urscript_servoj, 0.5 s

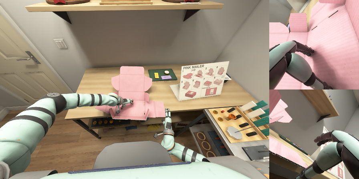R joints -7 35 -53 95 -66 -81 153, 343 -249 34, 82 -12 -56, 52 -25 81, 81, tips 13 -11 103, 18 89 104, 3 90 106. L joints 61 31 -95 78 57 -23 23, 454 33 12, 9 2 -100, -45 89 -3, 81, tips 13 12 102, 18 -89 104, 3 -90 104. Torso joints 399. Base. Head -4 49. Camera 70 -5 678, 64 -4 -76, -6 -100 0
servoj([-0.1273, 0.6111, -0.9262, 1.6498, -1.1519, -1.4163, 2.6644]) # right
rq_move(0) # right
set_thumb([0.013, -0.011, 0.103]) # right
set_index([0.018, 0.089, 0.104]) # right
set_middle([0.003, 0.090, 0.106]) # right
servoj([1.0643, 0.5482, -1.6657, 1.3631, 0.9970, -0.3928, 0.4084]) # left
rq_move(0) # left
set_thumb([0.013, 0.012, 0.102]) # left
set_index([0.018, -0.089, 0.104]) # left
set_middle([0.003, -0.090, 0.104]) # left
set_torso([0.399])
set_base([0.000, 0.000, 0.0000])
set_head([-0.0624, 0.8616])

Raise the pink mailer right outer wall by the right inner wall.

servoj([-0.0963, 0.5900, -0.9220, 1.5833, -1.1562, -1.3975, 2.6896]) # right
set_index([0.018, 0.088, 0.104]) # right
set_middle([0.004, 0.089, 0.106]) # right
servoj([1.0544, 0.5300, -1.6803, 1.3238, 1.0025, -0.3600, 0.3854]) # left
rq_move(23) # left
set_thumb([0.015, 0.006, 0.103]) # left
set_index([0.018, -0.089, 0.105]) # left
set_middle([0.003, -0.090, 0.106]) # left
set_base([0.000, 0.000, -0.0002])
set_head([-0.0597, 0.8615])
